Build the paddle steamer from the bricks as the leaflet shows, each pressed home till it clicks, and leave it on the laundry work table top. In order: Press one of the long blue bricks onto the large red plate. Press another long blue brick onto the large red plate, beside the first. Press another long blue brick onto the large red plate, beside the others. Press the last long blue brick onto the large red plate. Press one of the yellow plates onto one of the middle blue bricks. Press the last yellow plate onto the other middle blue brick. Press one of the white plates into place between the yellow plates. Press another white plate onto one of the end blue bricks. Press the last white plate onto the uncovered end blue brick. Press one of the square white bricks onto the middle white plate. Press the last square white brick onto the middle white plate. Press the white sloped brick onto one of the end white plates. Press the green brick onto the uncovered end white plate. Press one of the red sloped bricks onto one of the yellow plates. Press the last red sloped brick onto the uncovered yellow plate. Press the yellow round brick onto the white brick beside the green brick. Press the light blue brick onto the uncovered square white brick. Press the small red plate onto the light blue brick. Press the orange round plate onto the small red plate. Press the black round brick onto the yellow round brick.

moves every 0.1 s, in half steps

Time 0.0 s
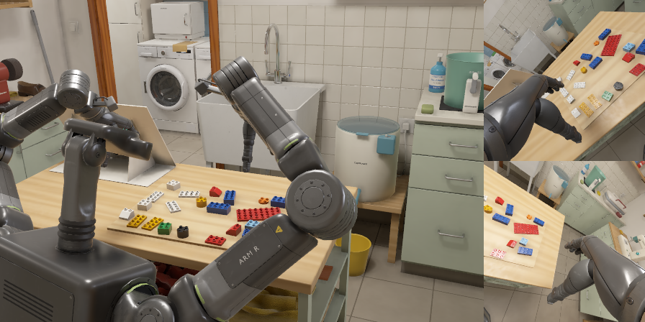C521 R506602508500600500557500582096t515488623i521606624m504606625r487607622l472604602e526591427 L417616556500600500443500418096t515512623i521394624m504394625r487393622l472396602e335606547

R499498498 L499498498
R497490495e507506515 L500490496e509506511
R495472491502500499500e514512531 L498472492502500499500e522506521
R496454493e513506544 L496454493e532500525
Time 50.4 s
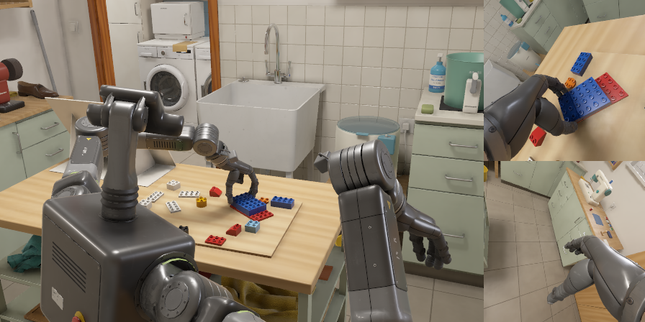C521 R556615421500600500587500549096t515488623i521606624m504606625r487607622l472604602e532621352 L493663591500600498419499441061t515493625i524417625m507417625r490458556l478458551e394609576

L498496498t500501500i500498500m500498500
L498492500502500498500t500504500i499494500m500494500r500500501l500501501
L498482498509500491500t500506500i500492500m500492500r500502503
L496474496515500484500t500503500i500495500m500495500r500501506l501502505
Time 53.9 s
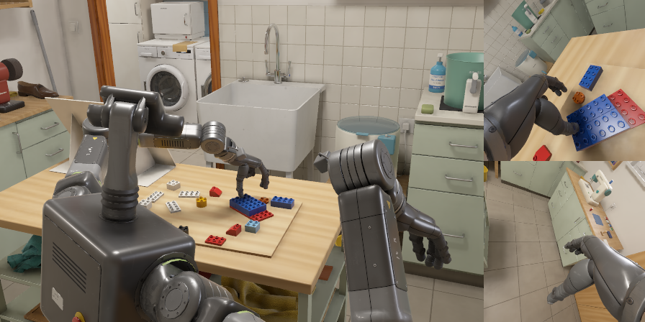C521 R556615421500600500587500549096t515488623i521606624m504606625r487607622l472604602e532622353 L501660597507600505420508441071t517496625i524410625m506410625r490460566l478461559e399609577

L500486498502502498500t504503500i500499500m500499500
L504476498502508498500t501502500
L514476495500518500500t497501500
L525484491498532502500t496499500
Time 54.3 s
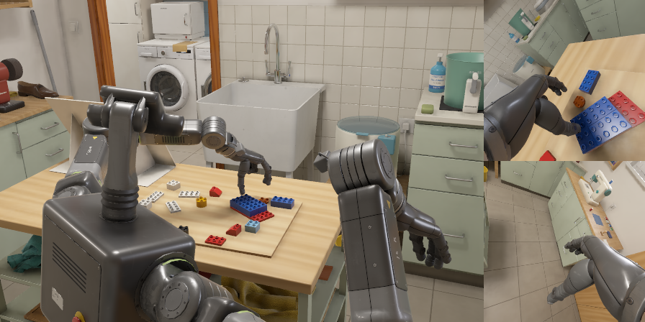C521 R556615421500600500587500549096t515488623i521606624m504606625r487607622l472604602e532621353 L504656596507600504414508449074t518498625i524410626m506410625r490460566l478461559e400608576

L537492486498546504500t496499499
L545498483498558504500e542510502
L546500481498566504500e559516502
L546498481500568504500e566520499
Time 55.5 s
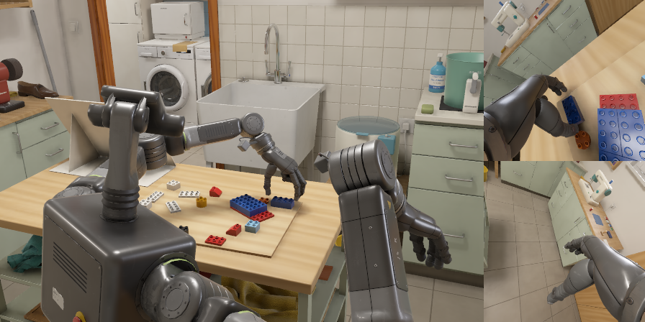C521 R556615421500600500587500549096t515488623i521606624m504606625r487607622l472604602e532622353 L523661588500600500408500538073t515497624i524410625m506410625r490460566l478461559e430618574

hold
hold
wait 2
L496510500
L494520501
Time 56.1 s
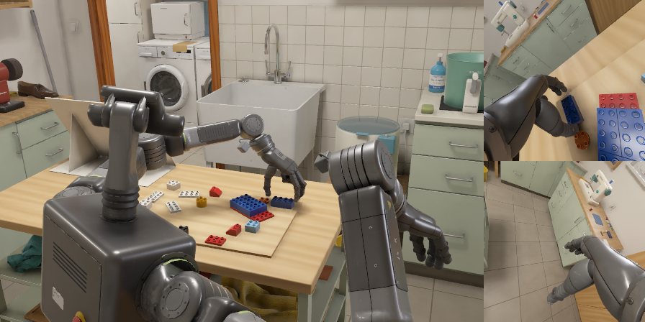C521 R557615420500600500587500549096t515488623i521606624m504606625r487607622l472604602e532622353 L523662588500600500407500538073t515497624i524410625m506410625r490460566l478461559e430618574

L494524501
L496516500t500495500i500502500m500503500
L498508498t500493500i500505500m500505500
Lt500493500m500505500
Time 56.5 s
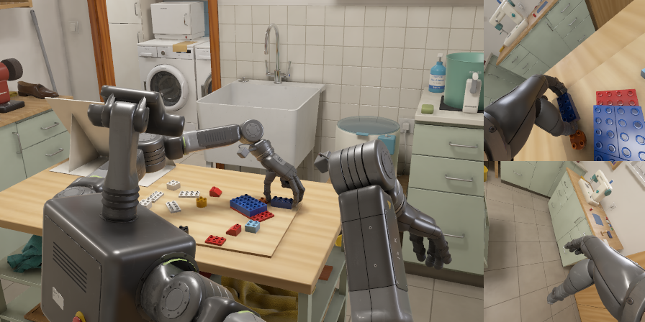C521 R557615421500600500587500549096t515488623i521606624m504606625r487607622l472604602e532622353 L523666588500600500407500538066t515493624i524412625m506412625r490460566l478461559e429620574

Lt500494500i500505500m500505500
Lt500495500i500505500m500505500
Lt500499500i499500500m500501500
Lt501481499i499507500m500508499r500500498l501500499
Lt502463493i499516499m500516497r500500497l501500497
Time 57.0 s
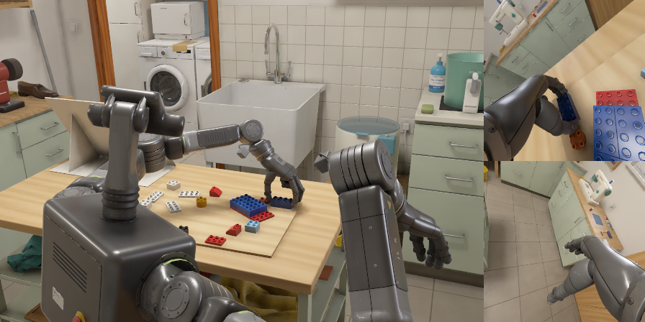C521 R557615421500600500587500549096t515488623i521606624m504606625r487607622l472604602e532622353 L523666588500600500407500538060t515490624i523415626m506415625r490460566l479461559e429620574

Lt504452486i499524497m500523494r500500497
Li498524496r500500497l501500497
Lt504453485i498526496m499525493r500500497
Lr500500497l501499498
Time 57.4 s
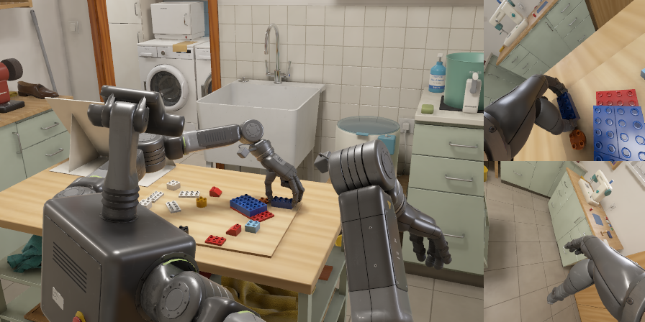C521 R557615421500600500587500549096t515488623i521606624m504606625r487607622l472604602e532622353 L523666588500600500407500538057t515488625i524416626m507415625r490460562l479461555e429620574

Lr500500497l500500498
L498496500
L498480500r500499497l500499498
L496460500500498498500e498476498
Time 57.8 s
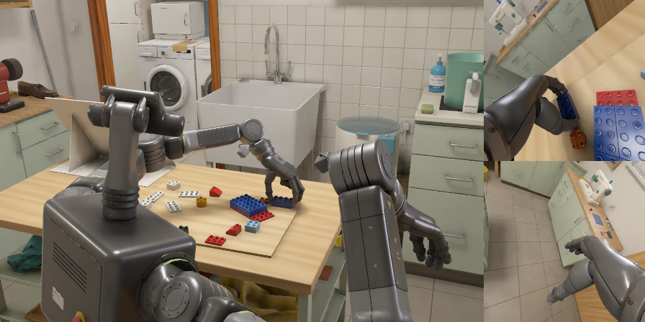C521 R557615421500600500587500549096t515488623i521606624m504606625r487607622l472604602e532622353 L523664588500600500407500538057t515488625i524416626m506416625r491460558l479461553e429620574

L491444493500488498500
L486444485500478500500t504453484r499499499l500499499
L477464474500462502500
L470484465500446500500
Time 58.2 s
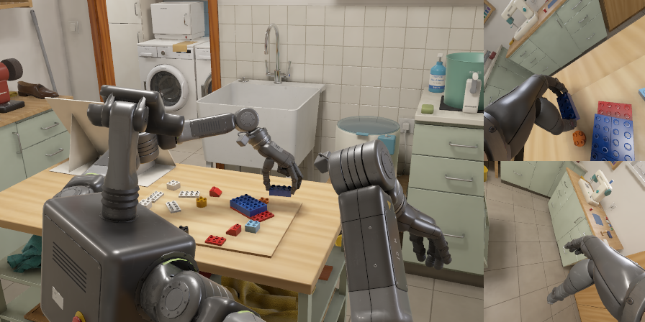C521 R557615420500600500587500549096t515488623i521606624m504606625r487607622l472604602e532621352 L521655585500600500403500522057t515487625i524416626m506415625r490458557l479459551e423612575

L468496461500440500500r500499499l500499499
L468496461500438500500e453452497
L470498463500438500500e471452491
L472498463500440500500e483454488
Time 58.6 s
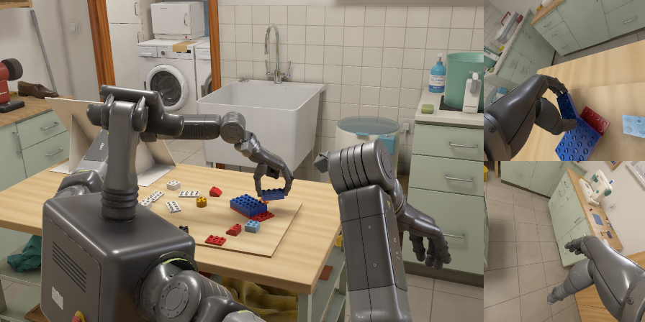C521 R556615421500600500587500549096t515488623i521606624m504606625r487607622l472604602e532621352 L514654577500600501402500478057t515487625i524416626m506415625r490458556l478458551e412603575

L472500467498444500500
L475500468498450500500
L479508474500460500500
L484516482500470500500
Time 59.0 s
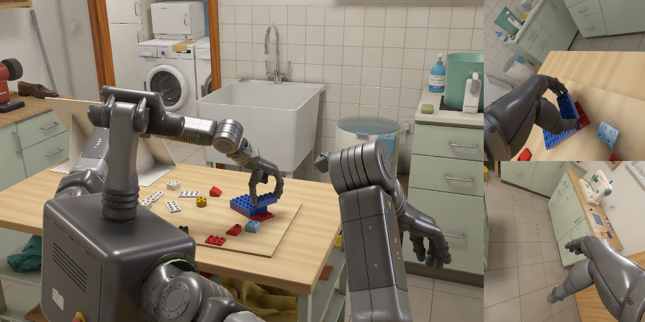C521 R557615421500600500587500549096t515488623i521606624m504606625r487607622l472604602e532622353 L509655570500600501417500445057t515487625i524416626m506415625r490458556l478458551e411597573

L491516491500482500500
L496516496
hold
hold
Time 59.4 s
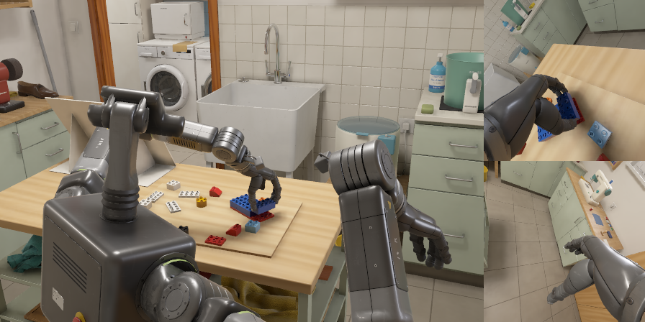C521 R557615421500600500587500549096t515488623i521606624m504606625r487607622l472604602e532622353 L509659569500600501421500438057t515487625i524416626m506415625r490458556l478458551e413598573

hold
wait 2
L496504500498500500500
L494510501496500498500
L494516501
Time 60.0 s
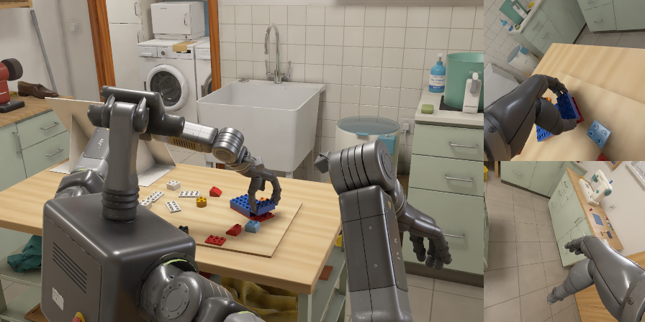C521 R557615421500600500587500549096t515488623i521606624m504606625r487607622l472604602e532622353 L508660569500600499421499438057t515487625i524416626m506415625r490458556l478458551e412599573

L494516501
L496514500
L496510502
Le500494498
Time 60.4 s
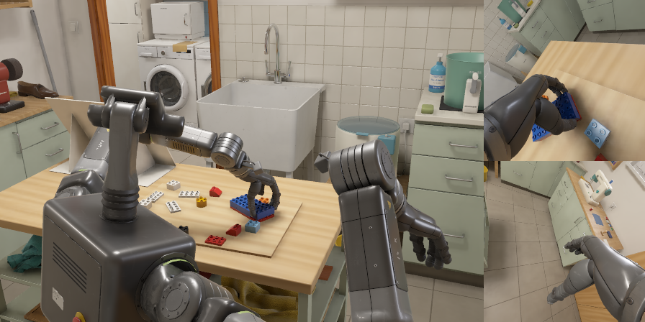C521 R557615421500600500587500549096t515488623i521606624m504606625r487607622l472604602e532622353 L508663569500600499421499438057t515487625i524416626m506415625r490458556l478458551e412600574

hold
hold
hold
hold
L498502500
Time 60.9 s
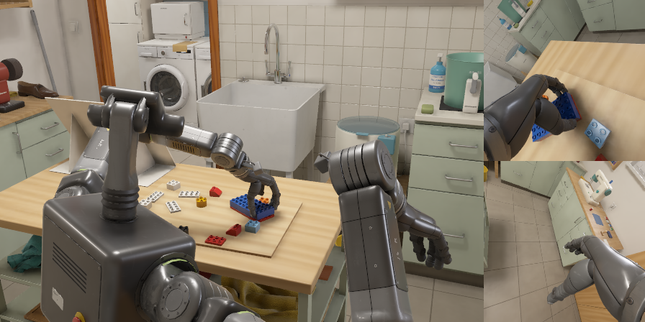C521 R557615420500600500587500549096t515488623i521606624m504606625r487607622l472604602e532622353 L508663570500600499421499438057t515487625i524416626m506416625r490458556l478458551e412599573

L498504500t503464491i499520498m499519496
L498500500t501487499i500507500m500507499
L496498500t500501500i500499500m500499500
L496496500t500501500i500499500m500499500
Lt500501500i500498500m500498500
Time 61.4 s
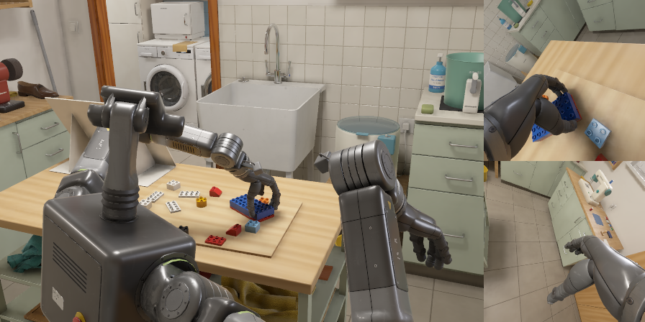C521 R557615421500600500587500549096t515488623i521606624m504606625r487607622l472604602e532622353 L508663570500600499421499438061t515490625i524414626m506414625r490458556l478458551e412599573

L498494500t500501500i500498500m500498500
L498492498t500505499i500495500m500495500r500501501l500501501
L498482498507502491500t500509499i500492500m500493500r500503503
L496474496515502486500t500506500i500495500m500496500r500501506l501502505
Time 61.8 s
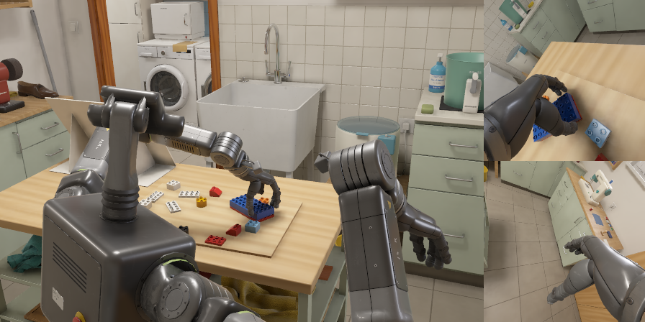C521 R557615421500600500587500549096t515488623i521606624m504606625r487607622l472604602e532622353 L508662569502600501421502439072t515495624i524408626m506409625r490459557l478459551e411599573

L494472499511500489500t500502500i499500500m500499500r500501505l500501504
L498478502t500498501i500503500m500503500l501501506
L514486517t500498500i500504500r500500502
L529492527r500500502l501501503
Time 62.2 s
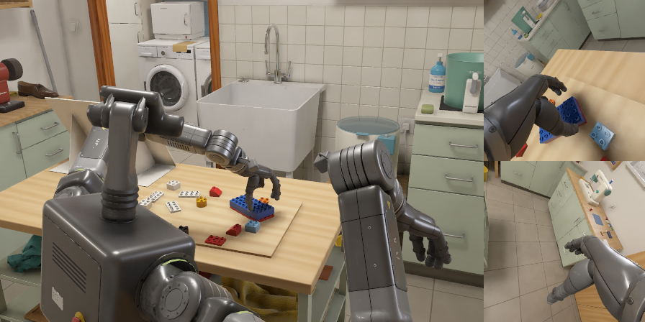C521 R556615420500600500587500549096t515488623i521606624m504606625r487607622l472604602e532622353 L509657571507600506421509439072t515497625i524409626m506409625r490460563l479461558e410598573

L536498535m500501500r500500502
L533502533r500500502l500500501e530502497
L518502520r500500502
hold
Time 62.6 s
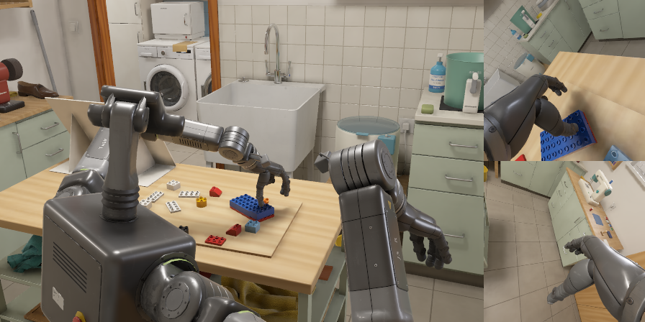C521 R557615421500600500587500549096t515488623i521606624m504606625r487607622l472604602e532622353 L516658577507600505421508439071t515496624i524410626m506410625r490460565l479461560e415599573

hold
hold
hold
L498500500
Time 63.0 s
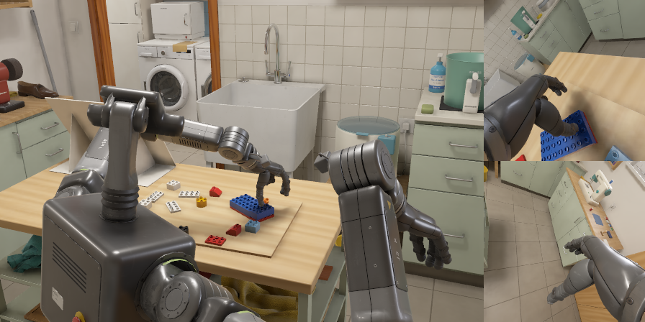C521 R557615421500600500587500549096t515488623i521606624m504606625r487607622l472604602e532622353 L516658577507600505421509439071t515496624i524410626m506410625r490460566l479461560e415599573

L498514500
L498528500
L498532500
L496536500
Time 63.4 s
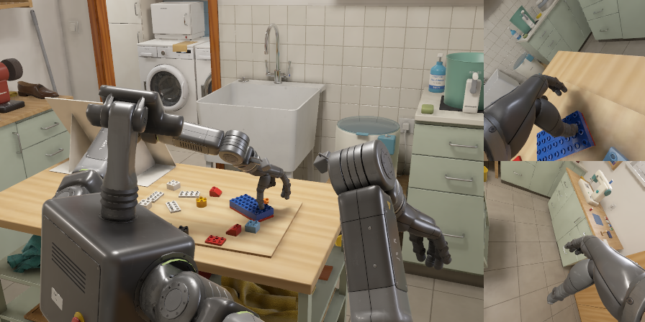C521 R556615420500600501587500549096t515488623i521606624m504606625r487607622l472604602e532621353 L516660577507600505421509439071t514497624i524410626m506410625r490460566l479461560e416600573

L496536502
Lt502499501
L494534505
L494536503t503499501
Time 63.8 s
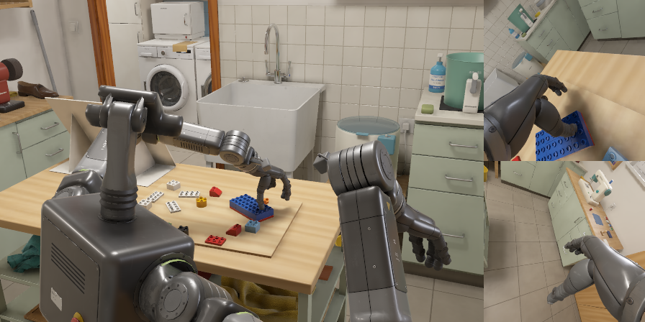C521 R556615420500600501587500549096t515488623i521606624m504606625r487607622l472604602e532621353 L516661576506600504421507439071t513496624i524410626m506410625r490460566l479461560e416601573

Lt504499501
hold
hold
L494524505t505500502
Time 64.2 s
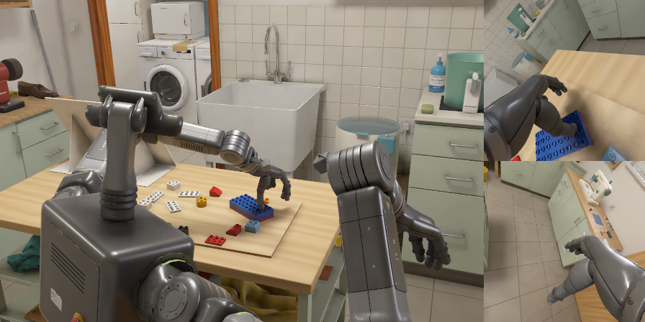C521 R556615420500600501587500549096t515488623i521606624m504606625r487607622l472604602e532622353 L516661576506600504421507439070t513495624i524410626m506410625r490460566l479461560e416601573

L494512505
L496508502t505501501
L498504500
L496498500t504501500
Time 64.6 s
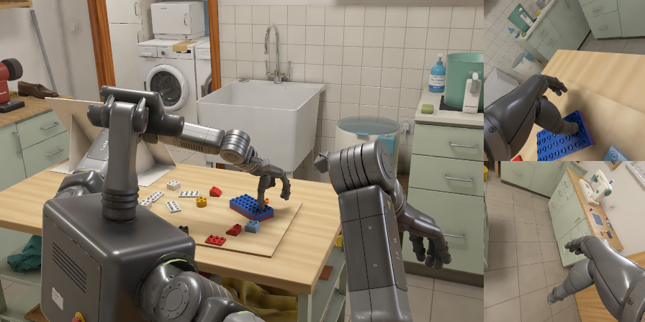C521 R556615421500600500587500549096t515488623i521606624m504606625r487607622l472604602e532622353 L516660577506600504421507439070t515495625i524410626m506410625r490460566l479461560e416601573

L496490500
L498478500
L498470500t499500499
L498468500t497500499
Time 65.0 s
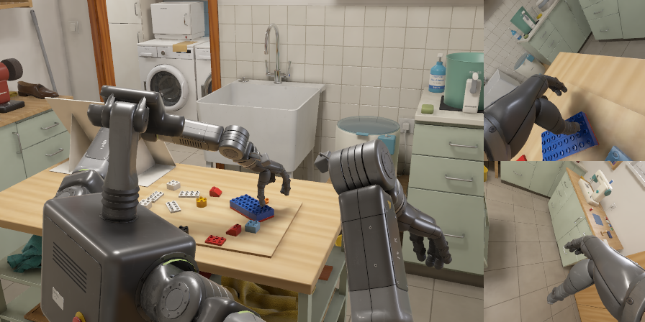C521 R557615421500600500587500549096t515488623i521606624m504606625r487607622l472604602e532622353 L516656577507600505421509439070t518496625i524410626m506410625r490460566l479461560e415600573

L498472500t497500499
L498482500e499484494
Lt499500500e502490496
hold
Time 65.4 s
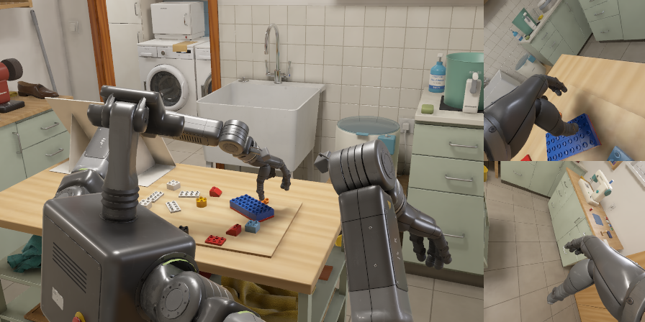C521 R557615420500600500587500549096t515488623i521606624m504606625r487607622l472604602e532622353 L516653577507600505421509439070t515496624i524410626m506410625r490460566l479461560e415597572

hold
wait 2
Lt500501500i500499500m500501500
Lt500504500i498495500m499513497
Lt500510500i495489500m499534482
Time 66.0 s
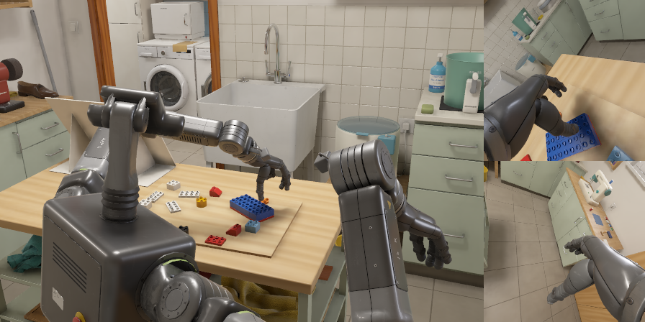C521 R557615421500600500587500549096t515488623i521606624m504606625r487607622l472604602e532622353 L516653577507600505421509439071t515497624i523409626m506414625r490460566l479461560e415597572

Lt500513499i493487498m499539463
Lt500511499i494491498m501529460
Li498495499m500510473
Li498498499m501503487
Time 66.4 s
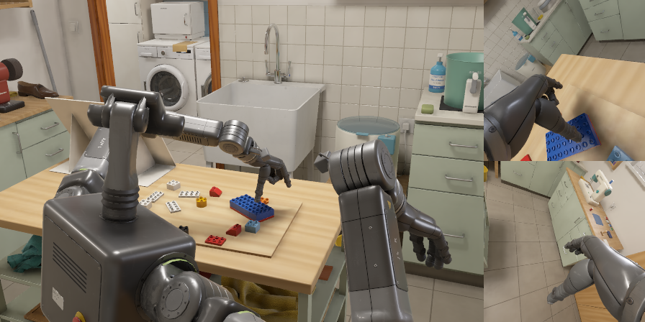C521 R557615421500600500587500549096t515488623i521606624m504606625r487607622l472604602e532622353 L516653577507600505421509439071t515511623i516394624m506456581r490460566l479461560e415597572

Lt500501500i499500500m501501494
Lm501501496
hold
L488498497500504500500t500495501i500507501
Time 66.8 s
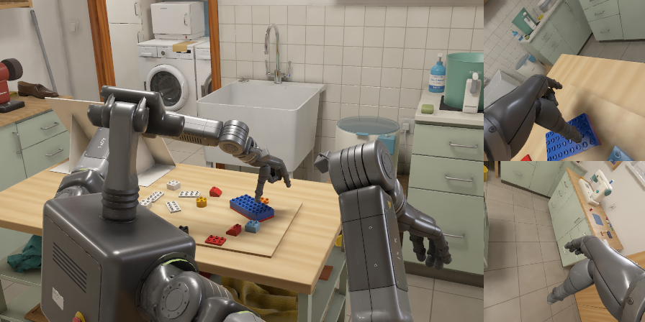C521 R557615421500600500587500549096t515488623i521606624m504606625r487607622l472604602e532622353 L516653577507600505421509439071t515512623i515395624m507456574r490460566l479461560e415597572

L468496497500510500500t500489501i500511501
L445496495500518500500t500487501i500511501
L423498494500526500500t500489499i500512494
L407498491498538502500t500490493i500513487
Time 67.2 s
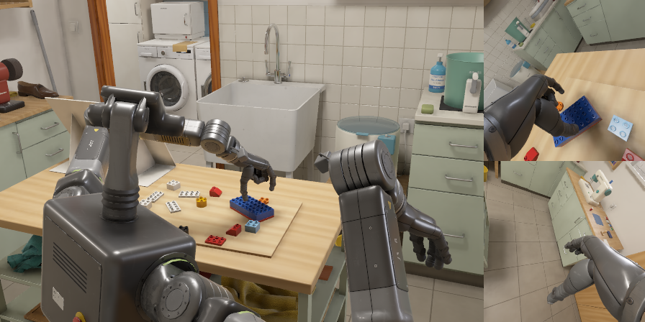C521 R557615420500600500587500549096t515488623i521606624m504606625r487607622l472604602e532622353 L506653576507600505414509450049t515498624i515411624m507456574r490460566l479461560e402600574

L392498489498550502500t500488485i500512483
L386498487498558502500t501490485i501509489e376544488
L388498489498560504500t501490489
L392498489498562504500t500496495
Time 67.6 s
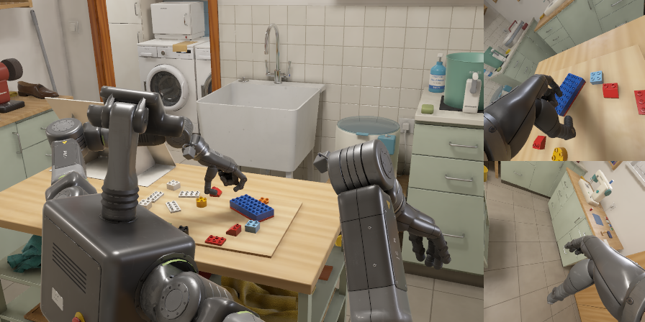C521 R556615421500600500587500549096t515488623i521606624m504606625r487607622l472604602e532622353 L482653573507600502401507487028t516484608i516425608m507456574r490460566l479461560e377610572

L394498489499562506500t500497498i500503500
L394498487499562506500i500501500
L392498487498562504500t500496500i500503499m500500499r500499499l500500499
L390500489500560504500t500499500i500501500m499500500r500499500l501500500
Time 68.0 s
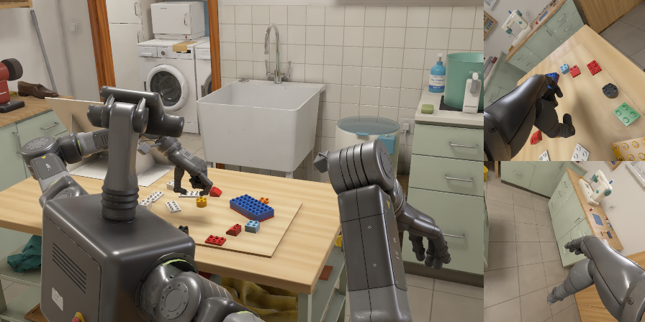C521 R556615421500600500587500549096t515488623i521606624m504606625r487607622l472604602e532622353 L457653570504600500407504536022t516479606i517428607m506456574r490460565l479461559e361620567

L386500489501560506500t500499500i500503499l500500499
L392508489501554506500i500500501m500500501r500500501l500500501
L406520489500546504500i500501500l500500501
L433532493498532504500t501499500i500499500
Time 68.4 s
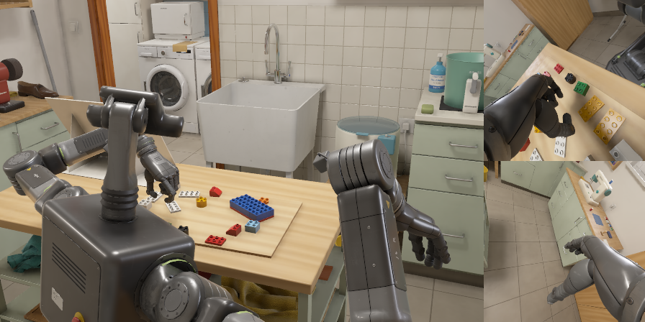C521 R556615421500600500587500549096t515488623i521606624m504606625r487607622l472604602e532622353 L436656568502600500426502567021t516479606i517429608m506456574r490460566l479461560e352628560

L463542496498520504500
L486542497500512504500
L498530500
L500514502
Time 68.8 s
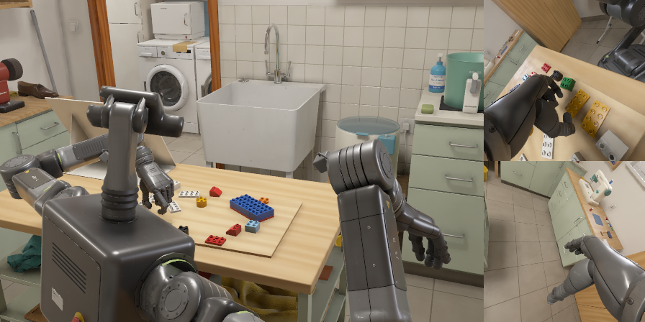C521 R556615421500600500587500549096t515488623i521606624m504606625r487607622l472604602e532622353 L433664568501600500431500572020t517478606i517428607m506456574r490460566l479461560e349630558

L500506500
hold
L500498500
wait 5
L502500500
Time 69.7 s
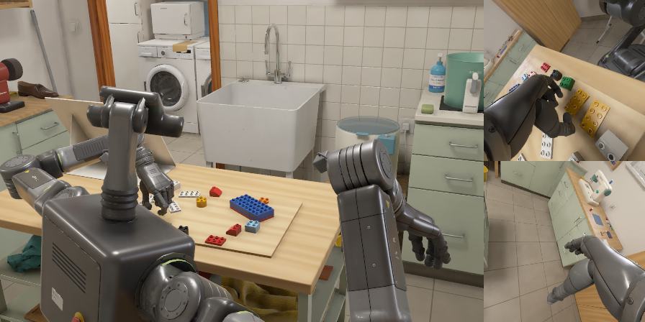C521 R556615421500600500587500549096t515488623i521606624m504606625r487607622l472604602e533622353 L433664568500600500431500572020t517478606i517428607m506456574r490460566l479461560e349630558

L504500500
hold
hold
hold
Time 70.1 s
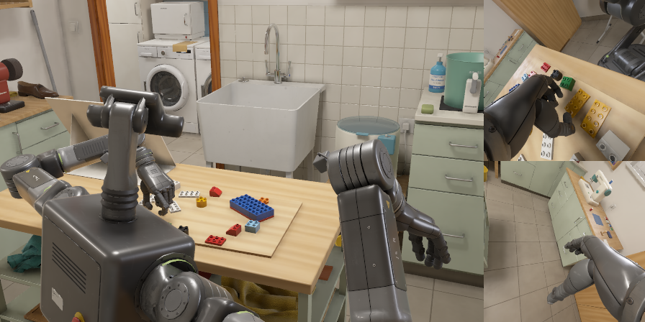C521 R556615421500600500587500549096t515488623i521606624m504606625r487607622l472604602e533622353 L433664568500600500431500572020t517478606i517428607m506456574r490460566l479461560e350629559

L500516500
L500532500
L498534500
L498526500
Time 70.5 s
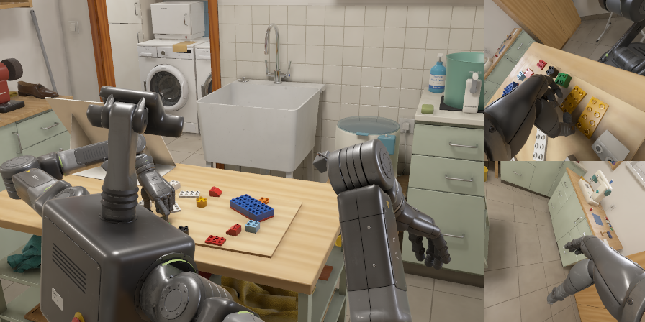C521 R556615421500600500587500549096t515488623i521606624m504606625r487607622l472604602e532622353 L433669568500600500431500572020t517478606i517428607m506456574r490460566l479461560e349630558

L500514500
Lt500497500i500503500
L502500500t500495500i500505500
hold
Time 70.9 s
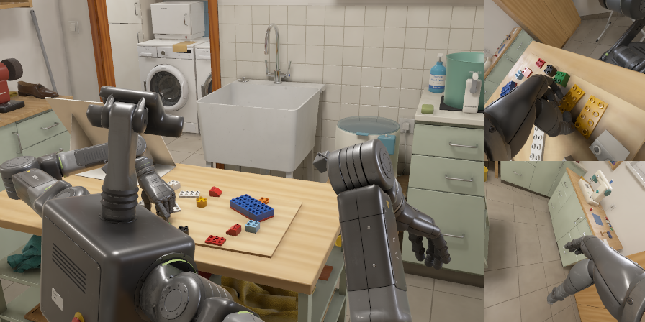C521 R556615421500600500587500549096t515488623i521606624m504606625r487607622l472604602e532622353 L433671568500600500430500572017t517476607i517431608m506456574r490460566l479461560e349630558

Lt500501500i500501500
Lt500499499i501502499m500500499r500500499l500500499
Lt500496498i501505498m500500497r500500497l500500497
Lt500495498i501505498l501500497
